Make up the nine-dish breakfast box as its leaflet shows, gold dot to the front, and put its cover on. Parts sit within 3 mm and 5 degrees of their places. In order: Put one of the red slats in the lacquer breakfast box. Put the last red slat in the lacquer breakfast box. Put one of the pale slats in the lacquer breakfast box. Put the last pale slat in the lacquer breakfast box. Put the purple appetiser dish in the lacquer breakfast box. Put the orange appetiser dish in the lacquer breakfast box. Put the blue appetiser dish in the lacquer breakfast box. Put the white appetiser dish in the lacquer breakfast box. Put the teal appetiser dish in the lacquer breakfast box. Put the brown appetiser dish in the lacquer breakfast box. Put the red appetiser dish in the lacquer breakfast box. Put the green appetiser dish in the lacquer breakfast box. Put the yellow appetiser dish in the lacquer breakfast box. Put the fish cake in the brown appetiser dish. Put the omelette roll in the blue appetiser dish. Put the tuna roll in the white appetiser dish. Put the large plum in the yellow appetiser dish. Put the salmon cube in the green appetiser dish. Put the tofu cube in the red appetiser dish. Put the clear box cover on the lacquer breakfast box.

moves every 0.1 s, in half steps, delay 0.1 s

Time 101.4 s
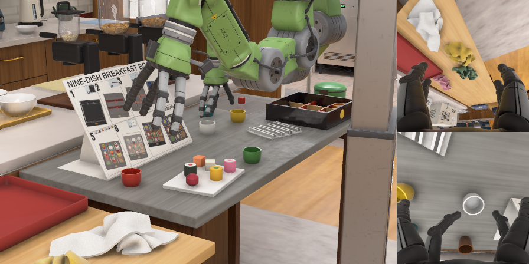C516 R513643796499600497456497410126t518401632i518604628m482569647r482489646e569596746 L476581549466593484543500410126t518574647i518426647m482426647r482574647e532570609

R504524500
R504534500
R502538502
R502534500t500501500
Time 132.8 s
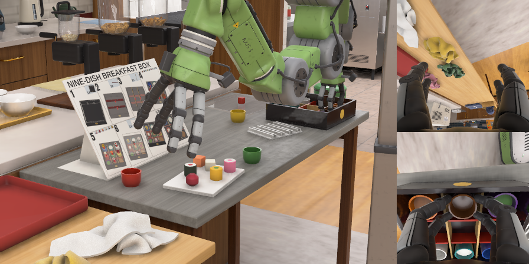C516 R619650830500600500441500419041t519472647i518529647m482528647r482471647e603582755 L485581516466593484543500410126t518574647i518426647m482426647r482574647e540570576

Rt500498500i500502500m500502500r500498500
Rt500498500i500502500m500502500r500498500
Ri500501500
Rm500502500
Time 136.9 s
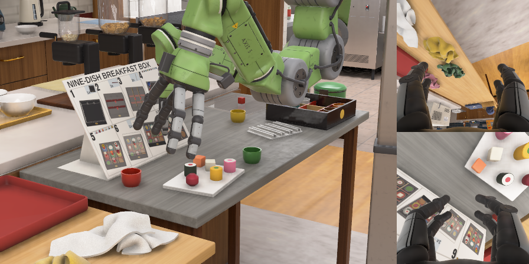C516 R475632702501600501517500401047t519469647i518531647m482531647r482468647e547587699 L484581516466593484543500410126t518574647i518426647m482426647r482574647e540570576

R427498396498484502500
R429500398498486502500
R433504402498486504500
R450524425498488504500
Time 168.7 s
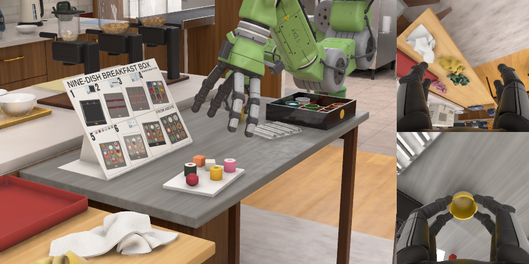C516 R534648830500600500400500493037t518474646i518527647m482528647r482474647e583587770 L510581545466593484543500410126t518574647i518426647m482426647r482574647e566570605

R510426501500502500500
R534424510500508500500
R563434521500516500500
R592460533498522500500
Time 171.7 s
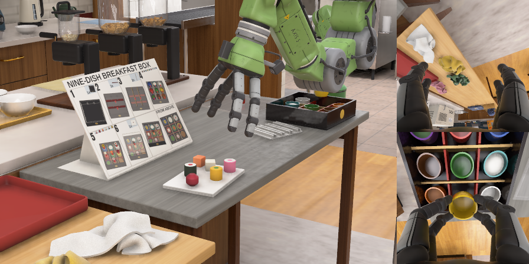C516 R614636857500600500419500559037t518474646i518527646m482527647r482474647e616587781 L510581545466593484543500410126t518574647i518426647m482426647r482574647e566570605

R502556498
R500558498
R500548498
R500534498
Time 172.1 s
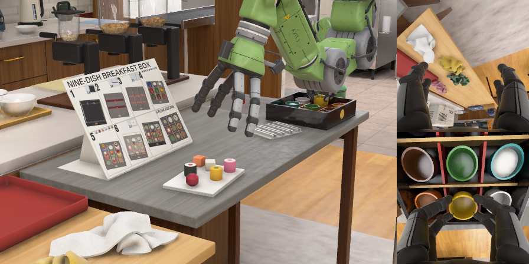C516 R614648857500600500419500559037t518474646i518527646m482527647r482474647e616589780 L510581545466593484543500410126t518574647i518426647m482426647r482574647e566570605

R502516498
hold
hold
hold
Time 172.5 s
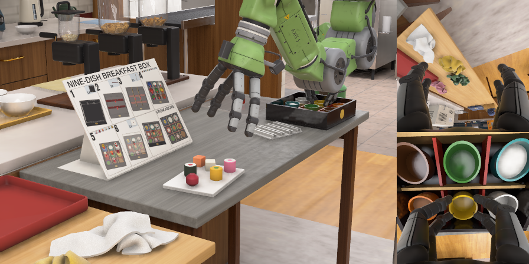C516 R614650857500600500419500559037t518474646i518527646m482527647r482474647e616589780 L510581545466593484543500410126t518574647i518426647m482426647r482574647e566570605

Rt500503500i500496499m500495499r500504499
Rt500501500i500499500m500499500r500501500
Rt500499500i500501500m500501500r500499500
Rt500498500i500502500m500502500r500498500
Rt500498500i500502500m500502500r500498500
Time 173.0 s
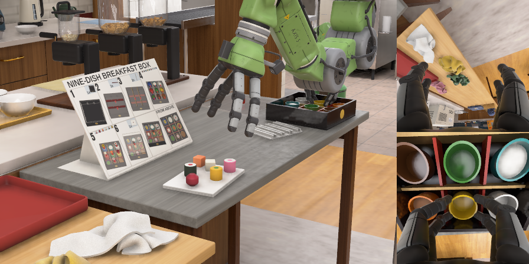C516 R614650857500600500419500559039t518473647i518528647m482529647r482472647e616589780 L510581545466593484543500410126t518574647i518426647m482426647r482574647e566570605

Rt500497500i500503500m500503500r500497500
hold
Ri500501500m500501500
hold
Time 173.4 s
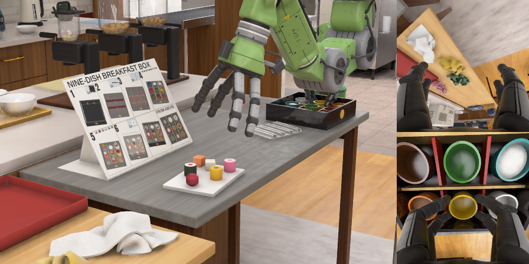C516 R614650857500600500419500559045t518470647i518531647m482531647r482470647e616589780 L510581545466593484543500410126t518574647i518426647m482426647r482574647e566570605

hold
R502482498r500498500
R500460498
R498436498500498500500r500499500
R493424490500496500500
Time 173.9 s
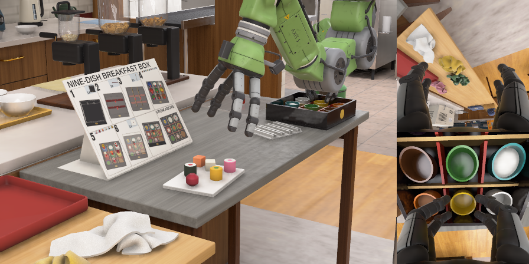C516 R614645857500600500419500559045t518470647i518531647m482531647r482469647e616589780 L510581545466593484543500410126t518574647i518426647m482426647r482574647e566570605

R468430466500488500500t500499500
R441448441498478500500
R422472424498470500500
R412490415498466500500
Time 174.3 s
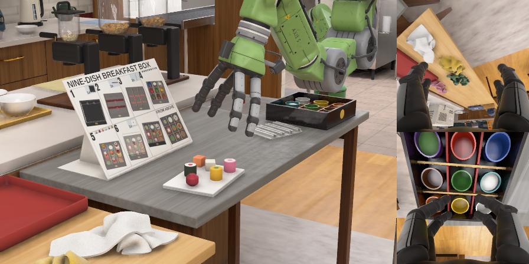C516 R606632848500600501413499549046t518469647i518531647m482531647r482469647e613590776 L510581545466593484543500410126t518574647i518426647m482426647r482574647e566570605

R408500411498464500500
R408502411498464500500
R410502411498464500500
R410500413498464500500
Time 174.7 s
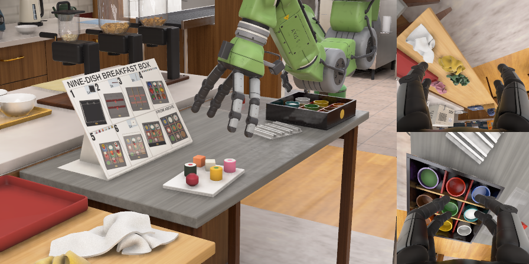C516 R586631830500600501403500525046t518469647i518531647m482531647r482469647e608595762 L510581545466593484543500410126t518574647i518426647m482426647r482574647e566570605

R410500413498464500500
R410502413498464500500
R410502413498464502500
R408500413496464502500
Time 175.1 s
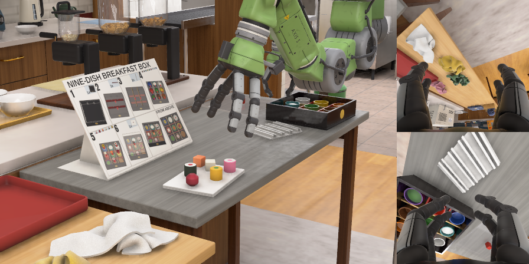C516 R567631812501600502400501500046t518469647i518531647m482531647r482469647e604597751 L510581545466593484543500410126t518574647i518426647m482426647r482574647e566570605

R408500413498464502500
R412500413498464502500
R419502408498462500500
R429500400498462500500
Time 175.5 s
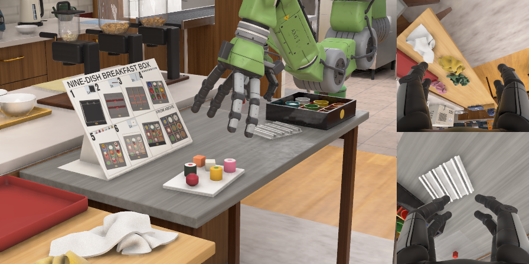C516 R548631794500600501404501474046t518469647i518531647m482531647r482469647e600597745 L510581545466593484543500410126t518574647i518426647m482426647r482574647e566570605

R444500391498462502500
R460500384498464502500
R474500379498464502500
R484500375498464502500
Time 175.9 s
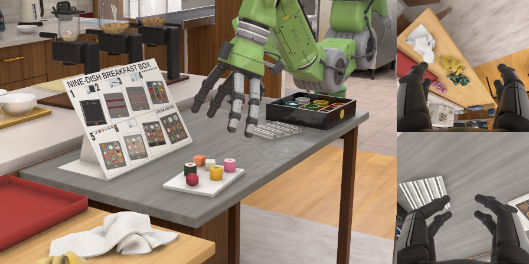C516 R536631770500600501414501449046t518469647i518531647m482531647r482469647e599597738 L510581545466593484543500410126t518574647i518426647m482426647r482574647e566570605

R488500375498464500500
R488500377498464500500
R486500377498464500500
R486502377498464500500
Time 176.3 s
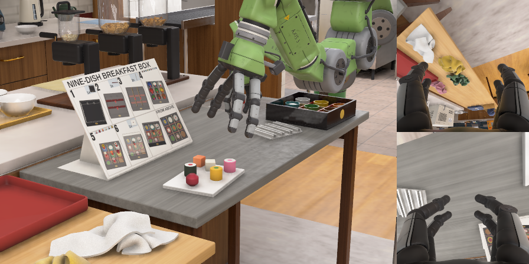C516 R532631740500600502433501426046t518469647i518531647m482531647r482469647e603597730 L510581545466593484543500410126t518574647i518426647m482426647r482574647e566570605

R486500377496464500500
R486500377496464500500
R486500377498464500500
R486498377498464502500
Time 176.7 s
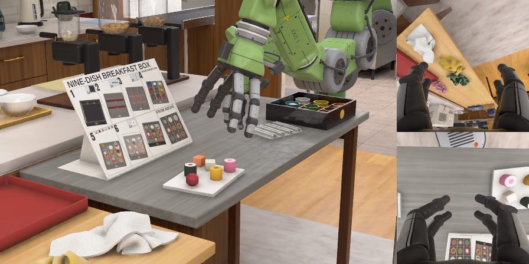C516 R529632718501600501452501412046t518469647i518531647m482531647r482469647e601597727 L510581545466593484543500410126t518574647i518426647m482426647r482574647e566570605

R486498379498466502500
R486502385496466500500
R491520407496472500500
R493538436498482500500
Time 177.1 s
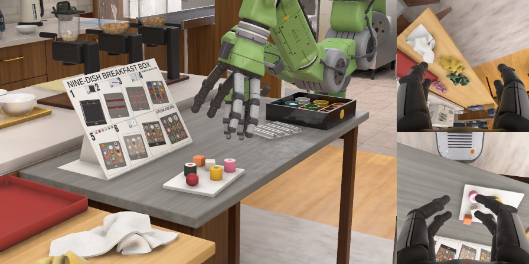C516 R526632693500600501475501403046t518469647i518531647m482531647r482469647e594596720 L510581545466593484543500410126t518574647i518426647m482426647r482574647e566570605

R498540468498490502500
R501532490
R504520500
hold
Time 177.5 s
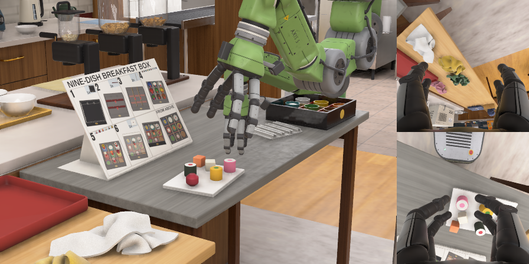C516 R525640686500600501481501402046t518469647i518531647m482531647r482469647e592599717 L510581545466593484543500410126t518574647i518426647m482426647r482574647e566570605

hold
Re504468502
hold
hold
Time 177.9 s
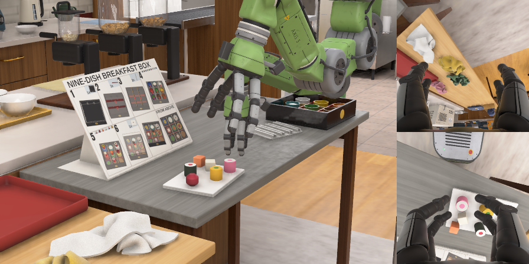C516 R525641686500600500481500402046t518469647i518531647m482531647r482469647e593600717 L510581545466593484543500410126t518574647i518426647m482426647r482574647e566570605

R502500504
Re504468502
hold
hold
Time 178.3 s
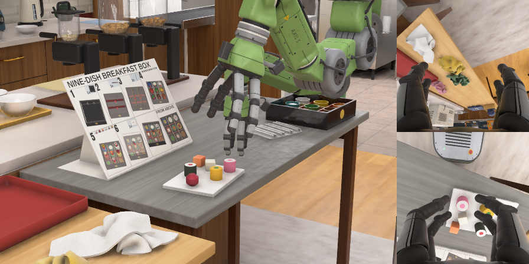C516 R525641687500600500481500402046t518469647i518531647m482531647r482469647e593600717 L510581545466593484543500410126t518574647i518426647m482426647r482574647e566570605

R502510502t500501500m500499500r500501500
R504522502
R504530502
R504534502
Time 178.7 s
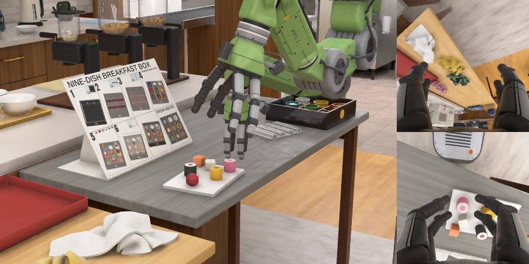C516 R525644687500600500481500402046t518470647i518531647m482530647r482469647e593600718 L510581545466593484543500410126t518574647i518426647m482426647r482574647e566570605

R502530502
R502522502
R502510500
hold
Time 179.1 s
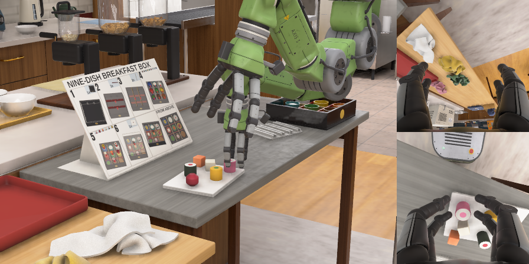C516 R525650687500600500481500402045t518470647i518531647m482530647r482469647e594602718 L510581545466593484543500410126t518574647i518426647m482426647r482574647e566570605

hold
hold
Rt500505500i500494500m500495500r500506500
Ri500490500r500510500
Rt500505500i500495500m500495500r500505500
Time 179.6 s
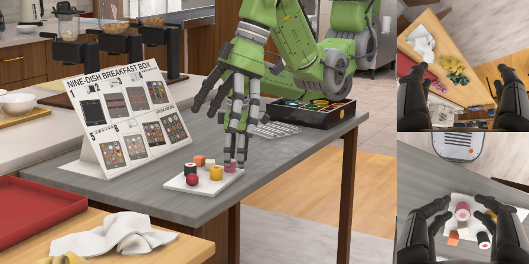C516 R525650687500600500481500402041t518472647i518528647m482528647r482472647e594602718 L510581545466593484543500410126t518574647i518426647m482426647r482574647e566570605

Rt500505500i500495500m500495500r500505500
Rt500505500i500497500m500495500r500503500
Rt500502500i500495499m500496499r500505499
Rt500503498i500492497m500492497r500509497
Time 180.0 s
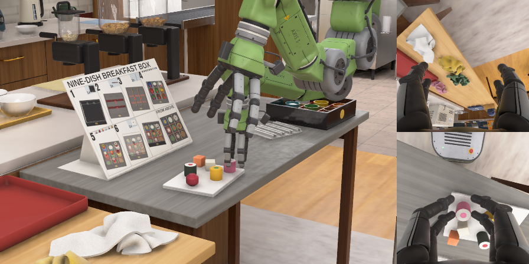C516 R525650687500600500481500402027t518478647i518521647m482524647r482477647e594602718 L510581545466593484543500410126t518574647i518426647m482426647r482574647e566570605

Rm500492497r500509497
Rt500505498i500492498m500490497r500511497
Rt500504500
Rt500503500i500497500
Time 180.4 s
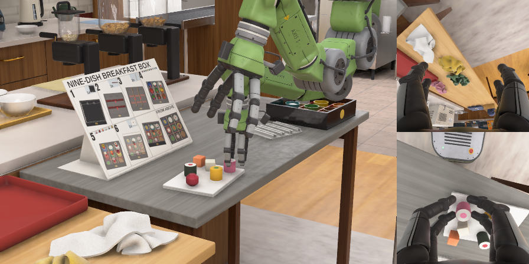C516 R525650687500600500481500402015t518482645i518513644m482523646r482478646e594602718 L510581545466593484543500410126t518574647i518426647m482426647r482574647e566570605

hold
Rt500496502i500509503m500497500r500501500
R502490502m500496500r500502500
R502472502
R502450502m500495500
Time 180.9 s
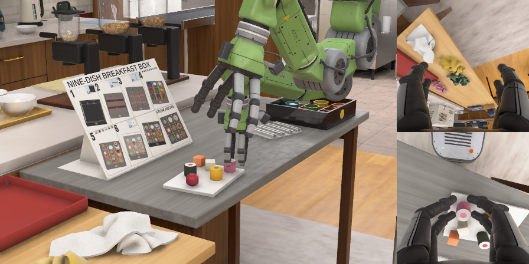C516 R525649687500600500481500402021t518481646i518518646m482524647r482477647e594602718 L510581545466593484543500410126t518574647i518426647m482426647r482574647e566570605

R502430504500502500500i500501500m500494499r500504499
R499426528500512498500m500494499
R493438562500528498500m500494499r500505499
R489462594500542500500m500493499r500506499
